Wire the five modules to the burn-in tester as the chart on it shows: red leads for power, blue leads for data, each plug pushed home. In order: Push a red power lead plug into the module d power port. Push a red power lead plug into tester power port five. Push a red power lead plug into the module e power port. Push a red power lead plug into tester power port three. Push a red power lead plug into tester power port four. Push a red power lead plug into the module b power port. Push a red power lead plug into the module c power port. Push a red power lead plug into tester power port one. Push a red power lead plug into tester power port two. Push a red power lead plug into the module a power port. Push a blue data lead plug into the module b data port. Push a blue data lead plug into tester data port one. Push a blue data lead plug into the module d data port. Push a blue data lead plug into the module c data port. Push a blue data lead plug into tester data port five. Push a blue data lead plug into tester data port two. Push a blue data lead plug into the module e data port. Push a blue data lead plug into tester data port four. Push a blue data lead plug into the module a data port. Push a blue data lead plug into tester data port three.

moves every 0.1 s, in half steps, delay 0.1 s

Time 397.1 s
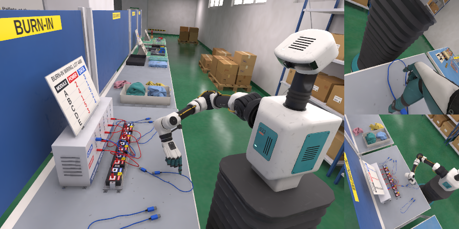C526 R512680461497600498560500420071t515489623i516606624m506544574r490540566l478539559e559609520

R495500497503504504500t500516501i500483501
R487504495505510507500t500515501
R476508494509518512500t500512500i500489500
R464510492513526518500t500513500i500488500
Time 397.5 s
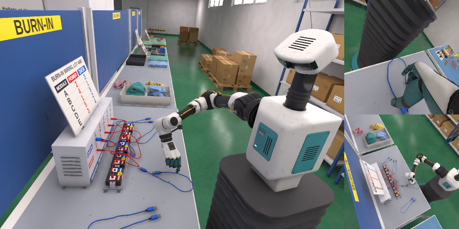C526 R510681460494600500557504418047t515504625i516589625m506544574r490540566l478539559e559609520

R450510491513536526500t500514500i500487500
R442506489511544529500t500512500i500488500
R438502489508548532500t500510500i500488500
R438496489504548534500t500508500i500495500
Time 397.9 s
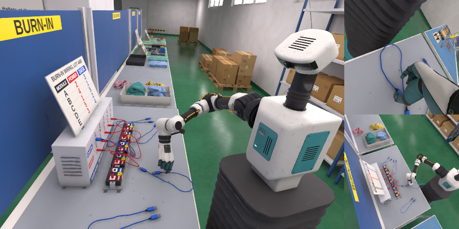C526 R498683459477596514528520406023t515521625i515573626m506544574r490540566l478539559e562613519

R440490490500550537500t500502500i500495500
R443486492498550538500i500499500
R447482494495552538500t500503499i500494499m500500499
R452480496492550539500t500501500i500499500m500499500
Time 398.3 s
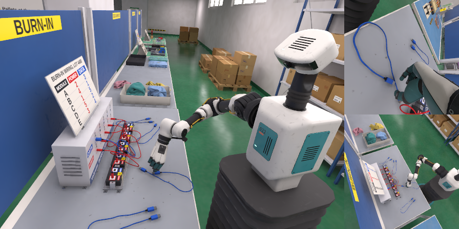C526 R488681459463590522495521402018t515523625i516569626m506544574r490540566l478539559e566618518

R459480500490550540500t500506499i500494499m500500499r500500499l501500499
R469480503488546539500t500499500i500501500m500500501r500500501l501500500
R477486504490540535500t499500500i499501500r500500501
R487494502491532529500t500499501
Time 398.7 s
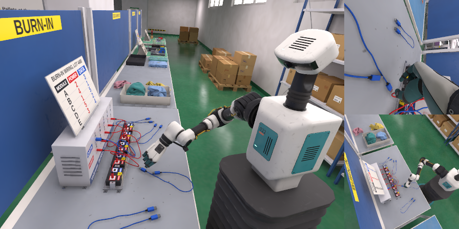C526 R479677460448580530457506410014t515526624i516566625m507544574r490540566l479539559e579634510

R495502502495522518500
R498506499497512510500i500501500
R498506499500504504500
hold
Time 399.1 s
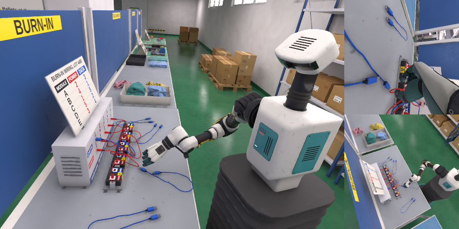C526 R478678460445577533448499415014t515526625i515568625m507544575r490540566l479539559e585641504

hold
hold
R496504498
R495512502
R491524504
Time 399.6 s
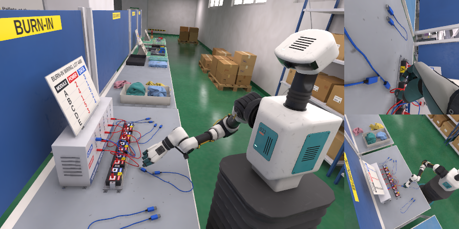C526 R478679461445576533448499415015t515526625i515568625m507544575r490540566l479539559e585643503

R488532505
R489534503501498498500
R489534503
R495530502
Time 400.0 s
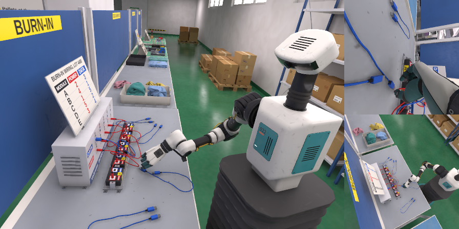C526 R476684462445576533448500415015t515526625i515568625m507544575r490540566l479539559e586646500

R497524501
R498514499
R498510499
R499506497
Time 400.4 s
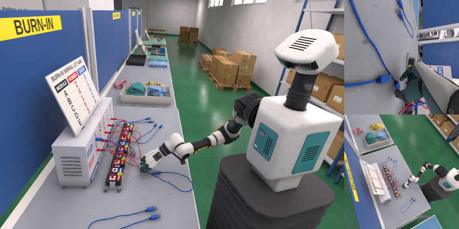C526 R475689463445577533448500414015t515526625i515568625m507544575r490540566l479539559e587648496

R499506497
hold
hold
Rt500500499
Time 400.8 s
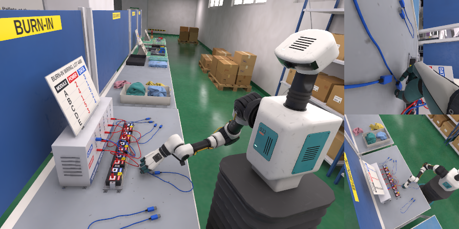C526 R475691462445577533449500414015t515526625i515568625m507544575r490540566l479539559e587649495

Rt500507499i500496500
R501500498t500506499
Rt500504500i500496500
Rt500503500i500496500
Ri500495500
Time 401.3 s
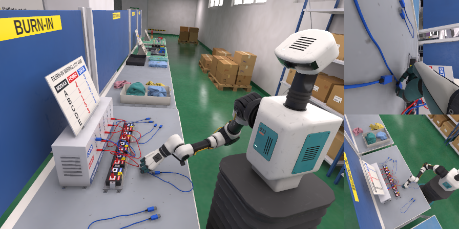C526 R475691463445576533449500414008t515531624i515565625m507544575r490540566l479539559e587649495

Rt500503500i500495500
Rt500503500i501494500
Rt500504500i501493500
Rt501505498i502492497m500500499r500500499
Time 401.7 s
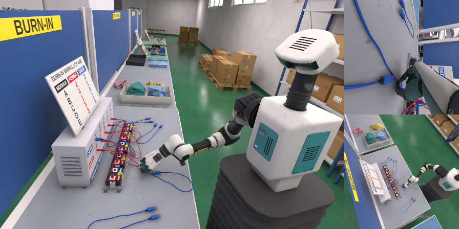C526 R475691462445576533449500414004t515534624i515561626m507544575r490540566l479539559e587649495

Rt502517493i503481492m500500497r500500497l500500498
Rt504528487i506471485l500500497
Rt504531486i506471485m500500497r500500497
Ri506470485m500500497r500500497l501501497
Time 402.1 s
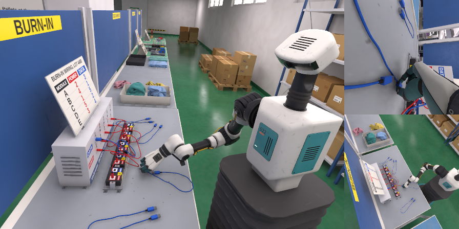C526 R475691462445576533449500414001t515535623i516559625m507544572r490540564l479539557e587649495

Rm500500497r500500497
Rm500500497r500500497l501501498
Rm500500497r500500497l500500498
hold
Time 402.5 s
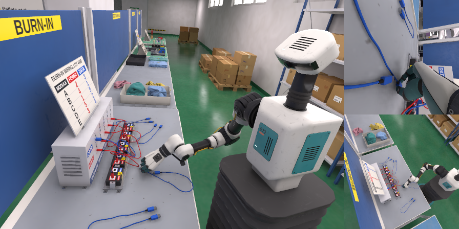C526 R475691462445576533449500414001t515535624i516559625m507544569r490540561l479540555e587649495

Rm500500497r500501497l500500498
hold
Rm500500497l500501499
hold
Rm500501498r499501499l500501499
R498492499
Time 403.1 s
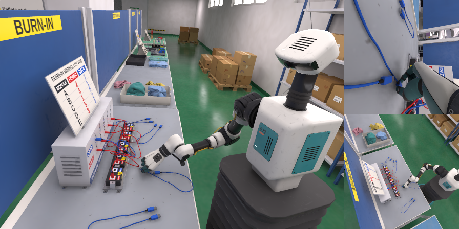C526 R475691462445576533449500414001t515535624i516559625m507544564r490541557l479541552e587649495

R499482497
R499466497t503527488i505473487r500502499
R499452497t502519493i503481492m500500499l500501499
R499438497504500502500t502513496i502487495
